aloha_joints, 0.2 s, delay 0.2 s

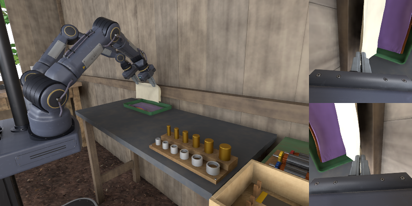R joints -21 56 6 64 -50 45 -43, 687 2 170, 54 2 -84, 84 3 54, 2. L joints -7 42 -2 78 -38 34 -60, 679 186 172, 54 2 -84, -84 -3 -54, 2. Torso joints 502. Base. Camera -17 -922 359, 58 77 -26, 79 -61 -6
[-0.129, 0.739, -0.030, 1.353, -0.672, 0.585, -1.043, 0.02, -0.367, 0.982, 0.100, 1.116, -0.865, 0.781, -0.753, 0.02, 0.502, 0.000, 0.000, 0.000]

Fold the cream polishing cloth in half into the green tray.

[-0.132, 0.838, -0.042, 1.257, -0.687, 0.546, -1.025, 0.00, -0.329, 1.052, 0.092, 1.036, -0.878, 0.732, -0.784, 0.00, 0.502, 0.000, 0.000, 0.000]
